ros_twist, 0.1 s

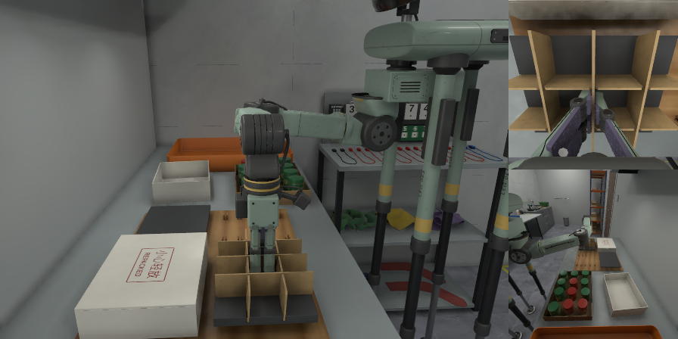R 584 466 69, 0 0 -100, 0 -100 0, 2. Base. Camera 620 1063 440, -4 -95 -30, -100 4 -1

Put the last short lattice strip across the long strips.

twist: {linear: {x: 0.000, y: 0.000, z: 0.000}, angular: {x: 0.00, y: 0.00, z: 0.00}}
gripper: {position: 0.017}
cmd_vel: {linear: {x: 0.000, y: 0.000}, angular: {z: 0.00}}
